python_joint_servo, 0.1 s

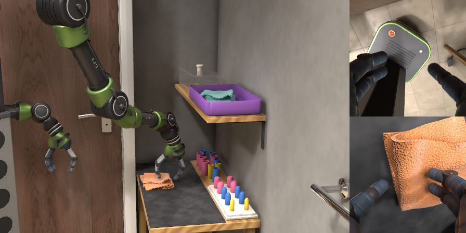R joints -2 24 50 -22 -58 -123, 593 -210 776, -17 17 -97, -68 69 25, 54, tips 0 -36 145, 12 35 146, -12 35 147. L joints -34 -32 117 23 -52 142, 258 60 845, 0 0 -100, 45 -89 0, 56, tips 0 37 145, 12 -36 147, -12 -36 146. Torso joints 729. Base. Camera -812 -1319 1480, 77 59 -24, 61 -79 0
right.servo_j([-0.042, 0.411, 0.879, -0.391, -1.013, -2.143])
right.gripper.move(0.054)
right.move_thumb(0.000, -0.036, 0.145)
right.move_index(0.012, 0.035, 0.146)
right.move_middle(-0.012, 0.035, 0.147)
left.servo_j([-0.597, -0.552, 2.048, 0.405, -0.901, 2.479])
left.gripper.move(0.056)
left.move_thumb(0.000, 0.037, 0.145)
left.move_index(0.012, -0.036, 0.147)
left.move_middle(-0.012, -0.036, 0.146)
torso.move(0.729)
base.move(0.000, 0.000, 0.000)

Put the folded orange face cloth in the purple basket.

right.servo_j([-0.041, 0.420, 0.842, -0.399, -0.987, -2.129])
